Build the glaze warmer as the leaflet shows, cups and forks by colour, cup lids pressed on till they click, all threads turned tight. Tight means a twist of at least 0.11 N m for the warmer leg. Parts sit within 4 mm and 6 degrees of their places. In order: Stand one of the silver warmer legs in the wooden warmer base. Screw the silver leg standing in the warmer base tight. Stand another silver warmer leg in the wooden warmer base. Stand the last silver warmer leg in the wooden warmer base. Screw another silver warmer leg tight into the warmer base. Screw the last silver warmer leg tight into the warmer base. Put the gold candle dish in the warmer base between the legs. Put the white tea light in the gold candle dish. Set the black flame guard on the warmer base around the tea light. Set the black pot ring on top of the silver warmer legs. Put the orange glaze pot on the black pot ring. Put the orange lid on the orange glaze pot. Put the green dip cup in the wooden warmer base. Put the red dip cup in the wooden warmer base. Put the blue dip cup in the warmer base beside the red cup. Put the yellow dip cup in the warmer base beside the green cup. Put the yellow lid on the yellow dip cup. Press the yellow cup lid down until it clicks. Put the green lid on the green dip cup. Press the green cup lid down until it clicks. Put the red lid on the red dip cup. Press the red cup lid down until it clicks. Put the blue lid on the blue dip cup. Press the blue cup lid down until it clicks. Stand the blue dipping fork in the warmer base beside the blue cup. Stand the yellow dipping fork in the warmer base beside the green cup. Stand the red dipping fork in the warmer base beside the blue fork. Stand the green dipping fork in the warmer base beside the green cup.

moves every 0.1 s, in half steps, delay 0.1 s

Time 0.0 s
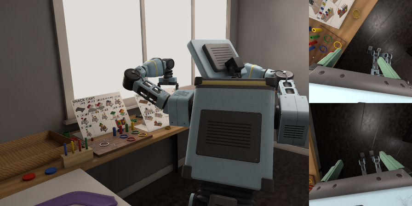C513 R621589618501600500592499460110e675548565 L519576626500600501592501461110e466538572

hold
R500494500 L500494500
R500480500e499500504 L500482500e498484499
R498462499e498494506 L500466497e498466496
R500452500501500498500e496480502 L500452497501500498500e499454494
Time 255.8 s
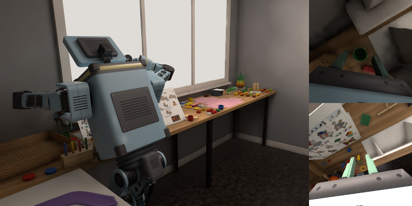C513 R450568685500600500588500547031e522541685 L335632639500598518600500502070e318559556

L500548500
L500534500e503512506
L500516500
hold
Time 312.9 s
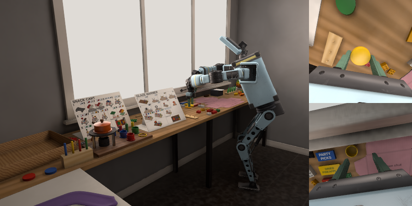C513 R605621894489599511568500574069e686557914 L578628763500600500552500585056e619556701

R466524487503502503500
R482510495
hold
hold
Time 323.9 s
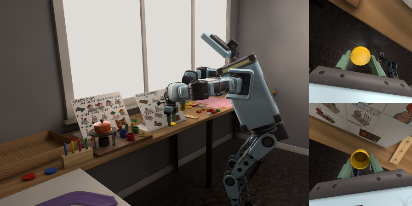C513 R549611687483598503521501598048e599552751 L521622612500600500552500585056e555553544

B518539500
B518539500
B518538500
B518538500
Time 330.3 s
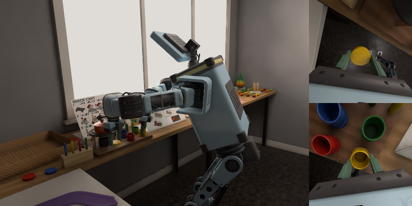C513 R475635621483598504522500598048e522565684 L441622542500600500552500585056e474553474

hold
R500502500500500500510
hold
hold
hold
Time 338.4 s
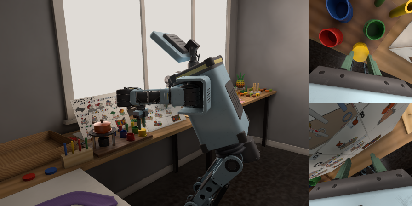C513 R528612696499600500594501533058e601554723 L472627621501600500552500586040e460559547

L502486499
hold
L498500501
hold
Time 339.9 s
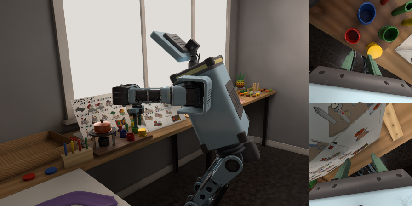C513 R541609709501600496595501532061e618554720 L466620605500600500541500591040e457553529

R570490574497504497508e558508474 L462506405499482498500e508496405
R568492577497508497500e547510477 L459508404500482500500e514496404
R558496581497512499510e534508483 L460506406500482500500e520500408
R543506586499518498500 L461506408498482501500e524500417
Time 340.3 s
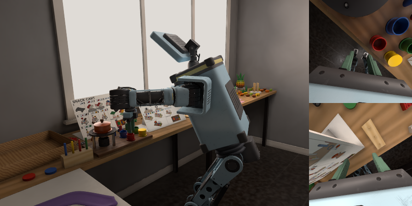C513 R557607725502600492596501529069e631556714 L457621584500600500527500596040e459553508

R526520591501522497500 L460508406498482501500e529502417
R495536588502522499500 L461508408500482500500e534504419
R473550582502520499500 L461508408500482500500e536504425
R461554579502518499500 L463506412500484500500e538502433
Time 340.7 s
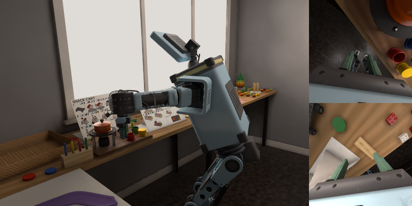C513 R562611744501600491599500514076e631556714 L449622563500600500513500599040e465553489

R458558578500518500500 L465506417498484501500e536504442
R458556578500518500500 L472504438498488501500e525502463
R458558573502520499500 L481504458500492500500
R452552550509518500500 L491500480
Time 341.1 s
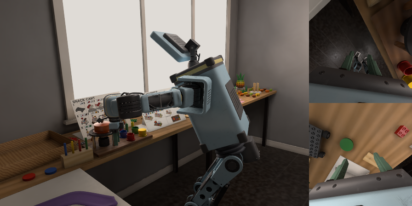C513 R554623762500600490600500500076e615556721 L442624545500600500502500600040e472554477

R447544524513514501500
R453530499513508499500 L500500500
R466516482511504500500
R482506484
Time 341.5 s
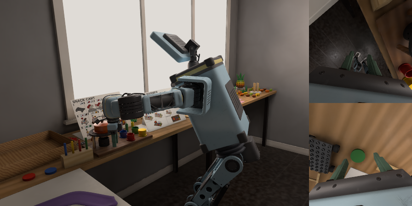C513 R544632768500600497599500489076e603558723 L441624543500600500500500600040e474554475

hold
hold
R498500501
hold
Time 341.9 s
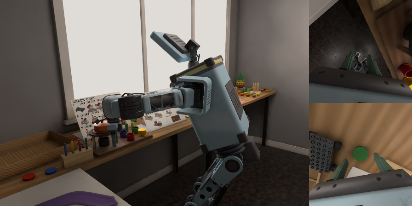C513 R542633766500600500599500489076e603558723 L441624543500600500500500600040e474554475

hold
hold
R499514498
R499528498502500499500
R501540497
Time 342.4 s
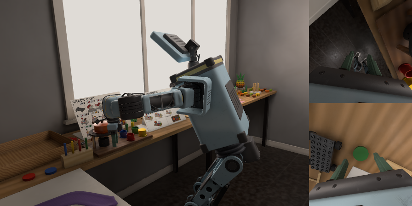C513 R542634766499600500599500489076e603558723 L441624543500600500500500600040e474554475

R498546496
R499540498
R500526500
R502512499
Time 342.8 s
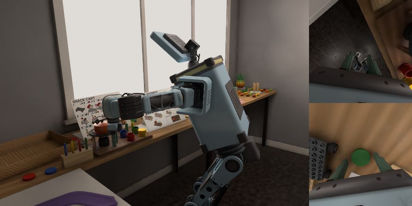C513 R541643766500600500599500489076e600560723 L441624543500600500500500600040e474554475

R499504498
hold
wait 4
R500500500500500500477
hold
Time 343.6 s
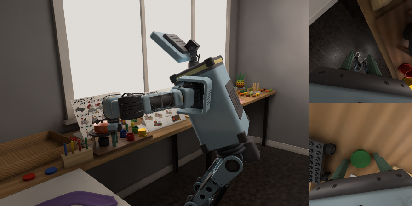C513 R542644766500600500599500489076e600561723 L441624543500600500500500600040e474554475

hold
hold
hold
hold
R500500500499500498496
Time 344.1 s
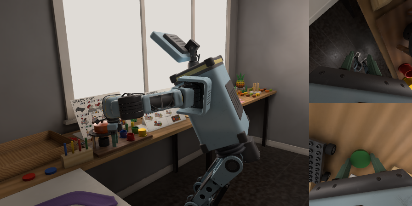C513 R542644766500600500599500489056e600561723 L441624543500600500500500600040e474554475

hold
R500500500500500500500
hold
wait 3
R503482501 L492500482
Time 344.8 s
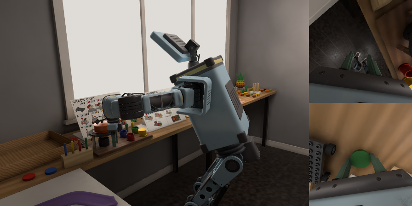C513 R542644766500600500599500489056e600561723 L441624543500600500500500600040e474554475

R509462505500498500500 L483500462
R533448516500492500500 L472498438
R559446519500484500500 L463498418
R561446494500476500500 L459496409
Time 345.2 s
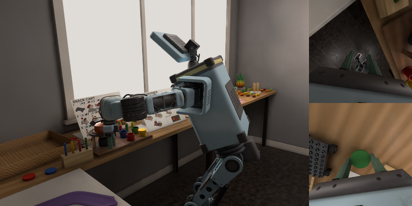C513 R547636768500600500600500493056e604559723 L436623533500600500500500600040e477555471

R550448460500472500500 L458496407
R535448432500472500500 L456496408e526494475
R526450416499472498500 L460498415
R523450411497472499500 L469498435
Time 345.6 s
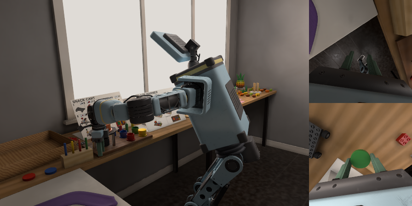C513 R557624758500600501599500514056e620556719 L427622512500600500500500600040e484555464

R523452409497472499500e560502473 L480500456
R518452409497472499500e550506475 L490498478
R509456408497470499500e537508481
R481468410498470501500
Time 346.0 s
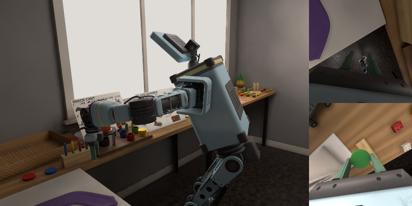C513 R561614738500600501594500535056e633556713 L424622504500600500500500600040e486555462

R455482410497472499500
R442488410497472499500
R440488411498472501500
R440486411500472500500
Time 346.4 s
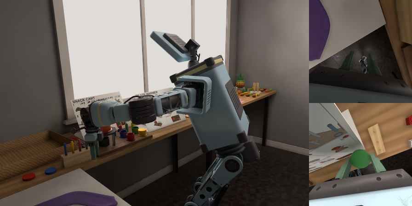C513 R552609718500600500584500555056e631555714 L423622504500600500500500600040e486555462

R443486412500472500500
R443488412498472501500
R443488412498472501500
R443488418498474501500e411488520
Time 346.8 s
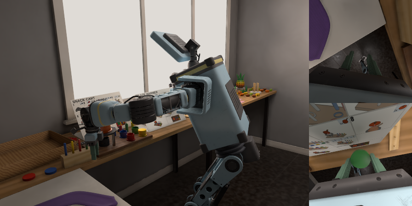C513 R540606699500600501570499571056e616554720 L424622504500600500500500600040e486555462

R447490425498474501500e407482513
R447492432498476501500
R448494438500478500500
R448494442500476500500
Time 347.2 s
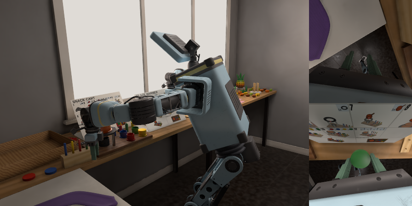C513 R528604683500600501555499583056e596551724 L424622504500600500500500600040e486555462

R451496445498478501500
R460498454498482501500
R470498467500486500500
R483498481
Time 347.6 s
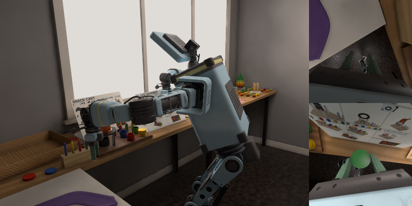C513 R518603672500600500542499591056e578549722 L423622504500600500500500600040e486555462

hold
R500500500498500501500
hold
hold
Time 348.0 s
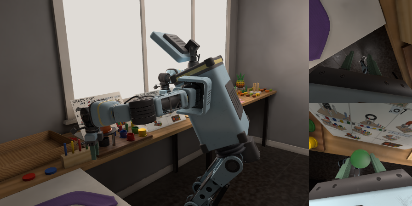C513 R517603670500600500540500592056e574549722 L424622504500600500500500600040e486555462

hold
B500502499
B501505496
B502509493
B503513491
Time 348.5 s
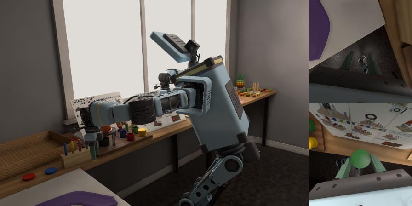C513 R517603670500600500541500591056e575549721 L423622504500600500501500600040e485555461

B504517489
B505521486
B505524484
B506526482
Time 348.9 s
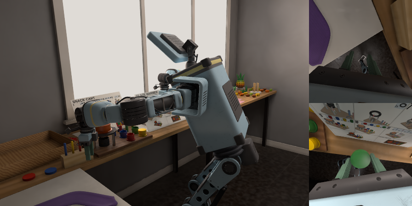C513 R516603666500600500544500590056e575549715 L416622504500600500504500600040e477555459

B507529480
B507531478
B508533477
B508535476
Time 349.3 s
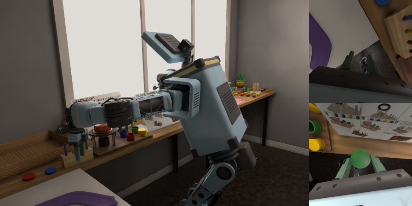C513 R513603660500600500549500587056e576549705 L404622504500600500510500599040e462555455

R500500500 B508536475
B509537474
B509538474
B509538474
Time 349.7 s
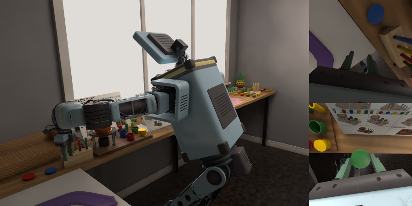C513 R510603652500600500556500583056e576549692 L389622504500600500518500598040e443555452

B509537474
B509537474
B508536475
B508534477
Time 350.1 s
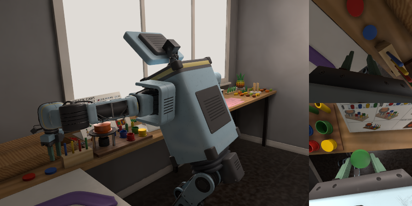C513 R505603644500600500562500578056e574549679 L373622507500600500526500597040e422555450

B508533478
B507531479
B506528480
B506525483
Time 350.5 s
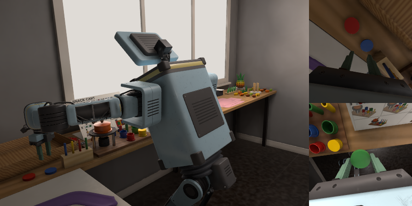C513 R501603637500600500567500574056e572549667 L359622509500600500532500595040e405555449

B505522485
B504519487
B503515489
B503512492
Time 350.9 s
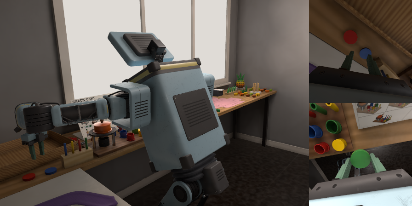C513 R497603632500600500571500571056e570549659 L350622512500600500537500593040e393555449

B502508494
B501504497
hold
hold
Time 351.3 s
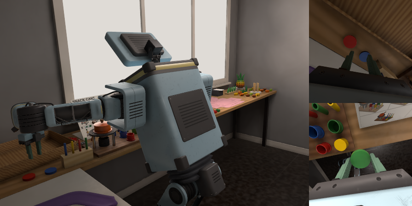C513 R496603631500600500572500569056e569549656 L346623513500600500538500592040e388555450

hold
hold
hold
R484506502
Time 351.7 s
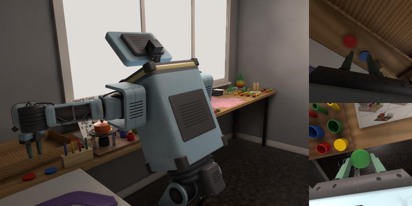C513 R496603631500600500572500569056e569549656 L346622513500600500538500592040e388555450

R465514505
R441524507
R422532509
R413536511
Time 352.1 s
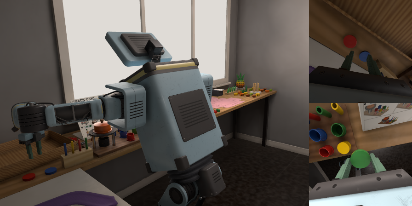C513 R489606632500600500572500569056e562550657 L346622513500600500538500592040e388555450

R411536513501502501500
R414536512
R420532512e429510491
R439524509
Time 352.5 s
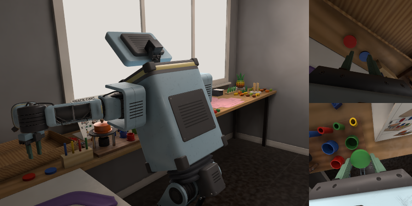C513 R470614634501600500573500569056e543555657 L346622513500600500538500592040e388555450

R459516505
R480510503
hold
hold
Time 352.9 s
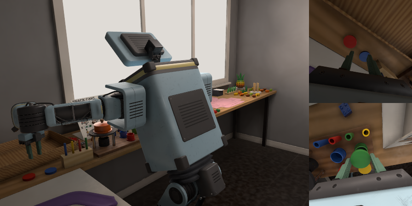C513 R460618636500600500573500569056e534556655 L346622513500600500538500592040e388555450

hold
hold
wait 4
R503518500
R506536500
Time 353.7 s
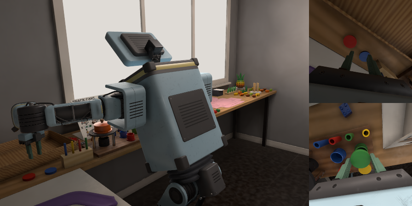C513 R460618636500600500573500569056e534556655 L346622513500600500538500592040e388555450

R506544500497502500500
R501540501
R501534501500500500500
R500524500
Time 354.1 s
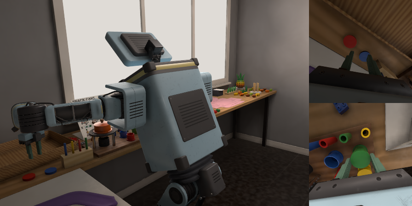C513 R461627636500600499573501568056e535560655 L346622513500600500538500592040e388555450

R501518499
R501516499
R500510500
hold
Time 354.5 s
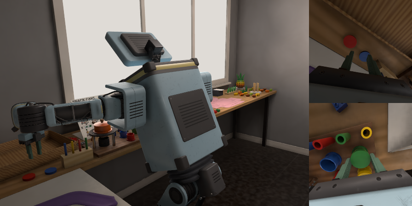C513 R461631636500600500573500568056e535563655 L346622513500600500538500592040e388555450

hold
R500504500500500500510
hold
hold
hold
